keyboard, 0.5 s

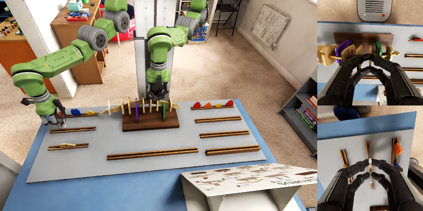R -427 610 449, 0 100 0, -3 0 100, 0, tips 18 -7 145, 18 8 145, -18 9 146, -18 -7 146. L 12 514 535, 0 100 0, 99 0 12, 0, tips 18 3 145, 18 -6 146, -18 -5 146, -18 5 146. Base. Camera 698, 3 74 68, 100 -4 0

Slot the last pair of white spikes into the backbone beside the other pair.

R> d53 r35 w14 i1 e18 l1
